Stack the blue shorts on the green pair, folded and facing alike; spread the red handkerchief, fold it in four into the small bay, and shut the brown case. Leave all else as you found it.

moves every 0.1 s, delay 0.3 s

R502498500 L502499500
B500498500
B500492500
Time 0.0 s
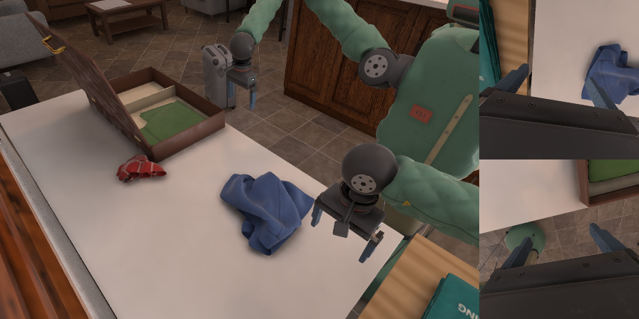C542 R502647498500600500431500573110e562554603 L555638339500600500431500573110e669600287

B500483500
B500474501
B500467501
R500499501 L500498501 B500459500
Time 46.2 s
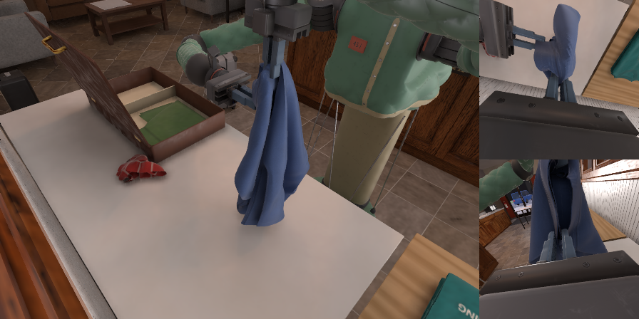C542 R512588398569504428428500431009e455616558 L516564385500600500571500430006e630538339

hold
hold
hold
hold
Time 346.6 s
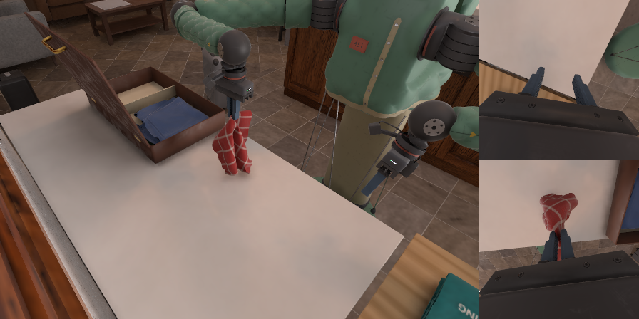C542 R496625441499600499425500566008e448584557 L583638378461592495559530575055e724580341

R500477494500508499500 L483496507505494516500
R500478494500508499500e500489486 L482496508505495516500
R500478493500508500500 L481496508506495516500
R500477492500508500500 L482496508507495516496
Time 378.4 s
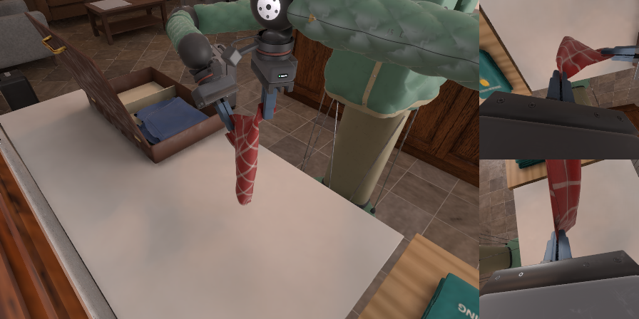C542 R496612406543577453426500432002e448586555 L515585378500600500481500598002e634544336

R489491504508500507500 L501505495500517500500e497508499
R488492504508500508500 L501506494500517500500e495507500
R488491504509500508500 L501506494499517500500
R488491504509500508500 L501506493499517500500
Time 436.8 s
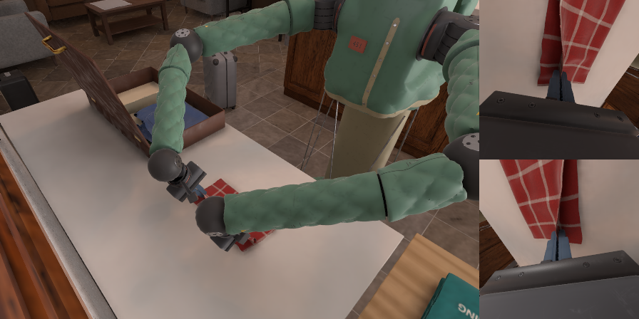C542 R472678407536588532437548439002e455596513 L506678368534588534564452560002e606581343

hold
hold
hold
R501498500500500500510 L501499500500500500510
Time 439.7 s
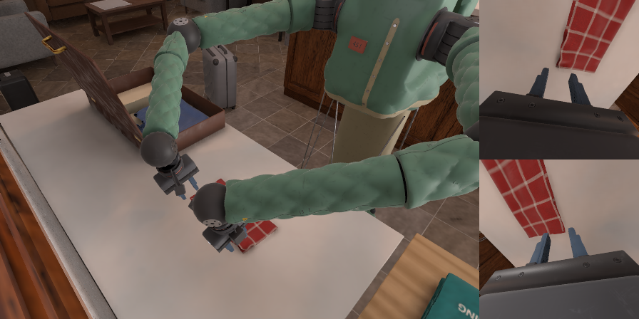C542 R464664397520596519420527446035e454585513 L501664355520596519570473566039e613568340

R508495499498513505503 L521484498496500504503
R510494499498513505500 L523483499496500504500
R510494498498514505504 L527484500496500504503
R512495497498514504500e502499492 L529484502497500504500
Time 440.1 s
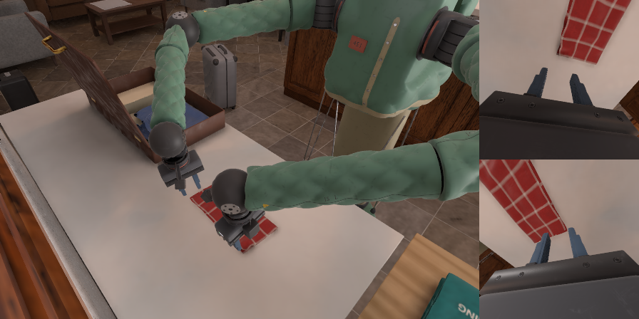C542 R466661396513598513410517461035e453582515 L507658352512599512572483568047e623561337

R512496497498515504500 L533485504497500504500
R514495497498516504500 L535485505497500504500e530492494
R514496497498516504500 L538486507497500504504e531492495
R515496498498517503500 L541486509497500503500
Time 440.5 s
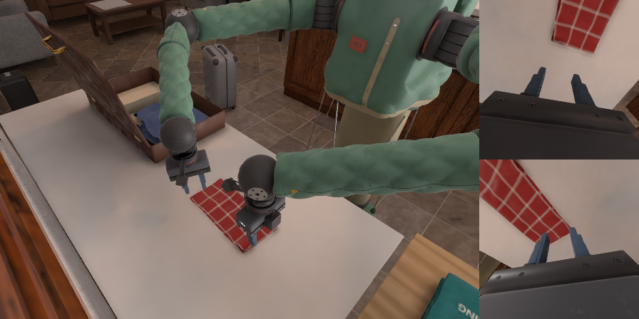C542 R470660395509599508403511479039e453580515 L518652353507600506572491568050e637556333

R516496498498517502500 L543488510497500503500
R517497497499518502500 L545488511497500503500
R518497497499518502503e503501489 L548489513497500502504e540497498
R519497497498518502500e503500489 L549489514498500502500e540497500
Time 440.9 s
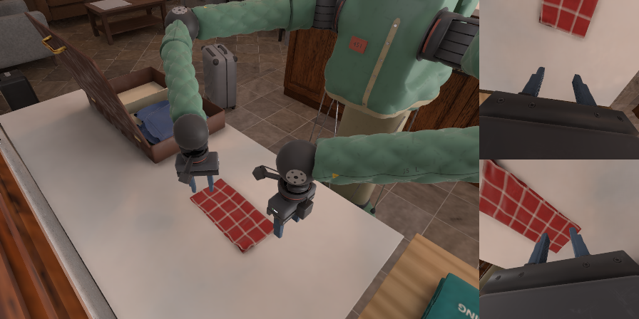C542 R476659394505600503400505503039e453580515 L535646356501600502573498569054e655551331

R519497498498519501500e503502490 L550490515498500502500e543500501
R520498498499519501500 L552491515e545504502
R519498498499519500500 L552492516499500501500e545506504
R519498497499519500500 L551493516e546508505
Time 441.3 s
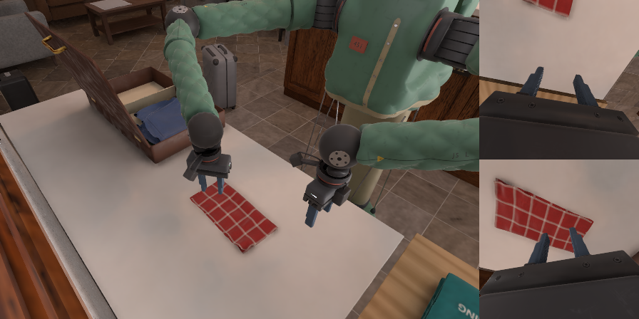C542 R484658392503600500404503529042e453579513 L554642361497600497573504569058e676550331

R520499497499519500500 L553495517499500500500e548510507
R521498497499519499500 L554495516e551511509
R516499499500515499500 L542496514500500500500e538509509
L520497508e515504504
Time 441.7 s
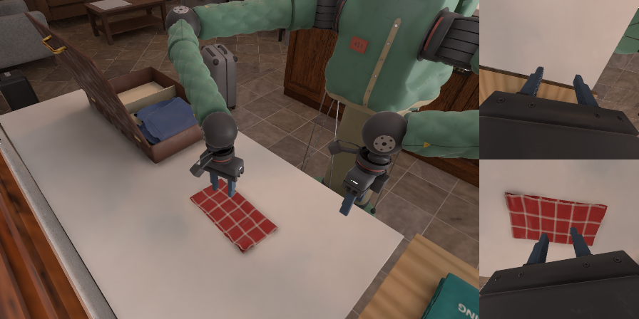C542 R492658391502600498416503554042e454578510 L576640367495600496572507569058e699552334

R501500501 Le500502499
L498499501
hold
L501498501
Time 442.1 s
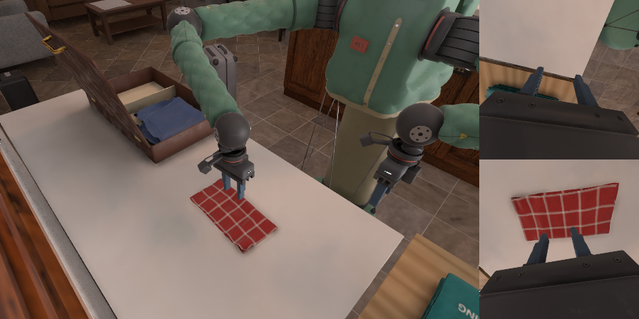C542 R497657390502600498426503568042e455579509 L590639371494600495572508568058e710555337

hold
R501497503 L502496503
R500497503
hold
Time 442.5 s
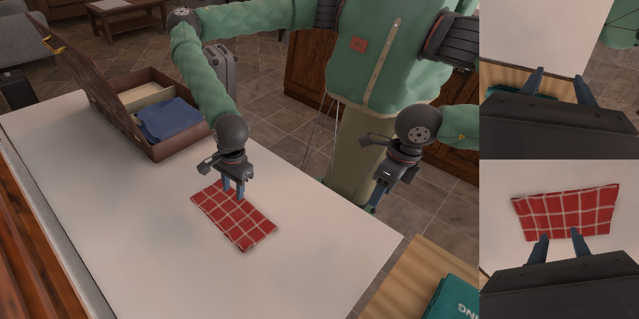C542 R497658390502600498426503567042e455579509 L590639371495600495572507569058e710555337

hold
hold
R512505489501502501500
R524511477502504502500
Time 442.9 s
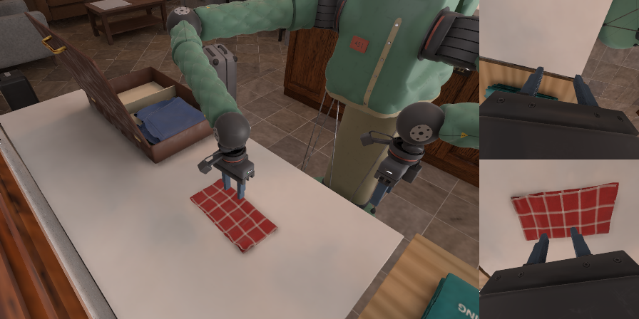C542 R497657390502600498426503567042e455579509 L590638371495600495572507569058e710555337

R530514472502504502500
R525513475502503502500
R523513478501503502500e518509462
R519513482501503502500
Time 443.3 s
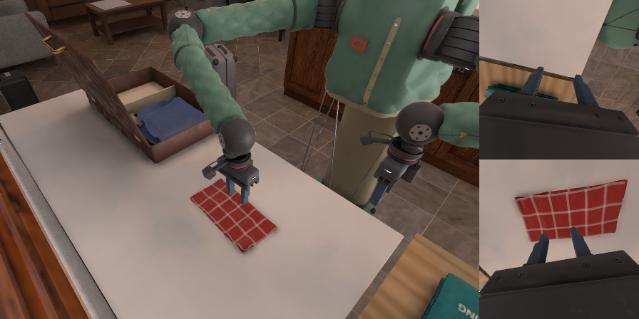C542 R503661384501600500429501570042e459582498 L590638371495600495572507569058e710555337

R515513486
R511513491500502501500
R508514494500502501500
R506514496
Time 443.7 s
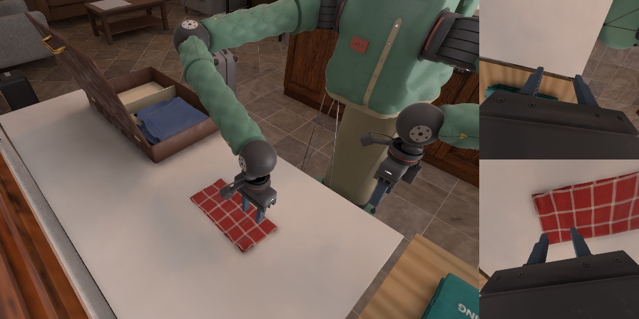C542 R512667375498600502432497573042e465584487 L590638371495600495572507569058e710555337

R505514497500501500500
R503514499
R502513500e507510490
R501512500
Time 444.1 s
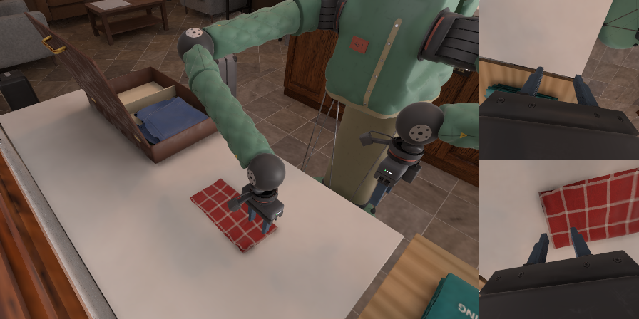C542 R516673372497600503433496574042e467588483 L590638371495600495572507569058e710555337

R501508500500500501500
R501508501
R501506501
R500505502
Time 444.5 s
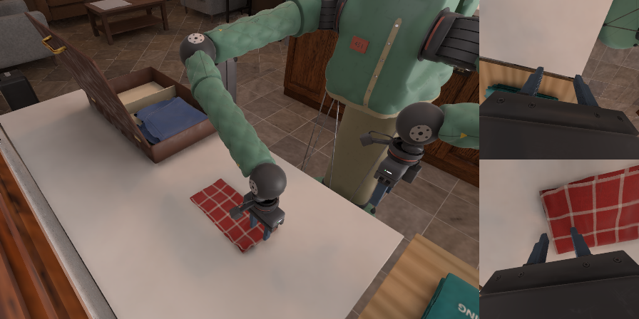C542 R516679371497600503434496575042e468591481 L590638371495600495572507569058e710555337

hold
hold
hold
R500499501
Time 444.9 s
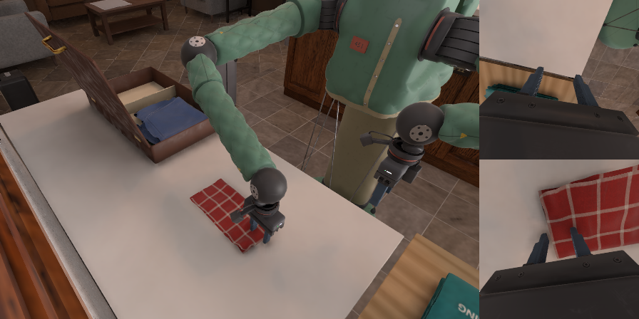C542 R516682371496600503434495575042e469592481 L590638371495600495572507569058e710555337

hold
R499499501
R499500501
R499500501
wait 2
R499499502500501500495
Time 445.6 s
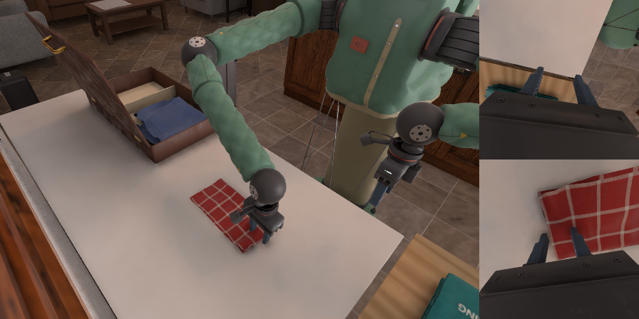C542 R516683371496600503434495575042e469592481 L590638371495600495572507569058e710555337

R499500503500501500488
R498500503500500500500
R498500503500500500479
R497499504
R498499504500500500490
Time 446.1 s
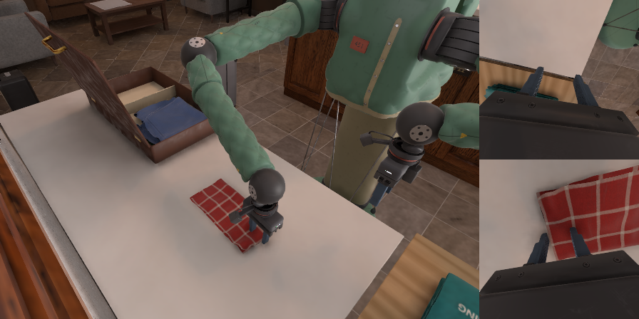C542 R516683371497600503434496575031e469593482 L590638371495600495572507569058e710555337

R498499504
R499500503500500500496
R498500503
R498500503
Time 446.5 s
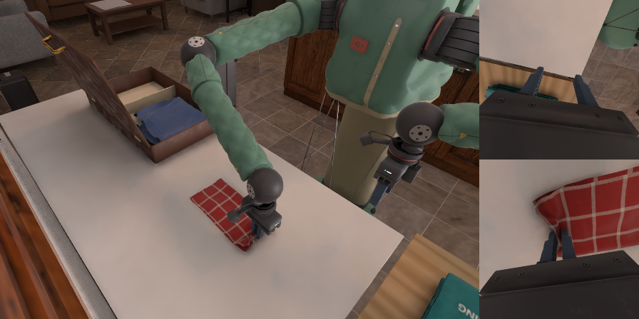C542 R515683372497600503434496575011e468593483 L590638371495600495572507569058e710555337

hold
R499500503
R499499503
R499498503
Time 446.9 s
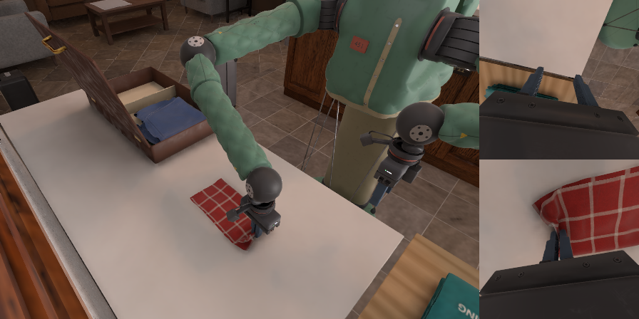C542 R514683373497600503434496575005e468593483 L590638371495600495572507569058e710555337

R500497502
R500495502
R500496502500500500495
hold
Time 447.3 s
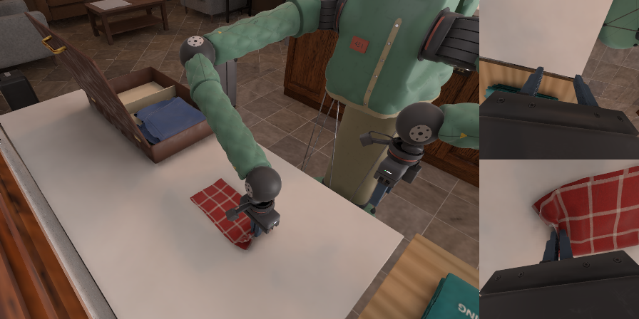C542 R514682373497600503434496575005e467593484 L590638371495600495572507569058e710555337

hold
hold
hold
hold
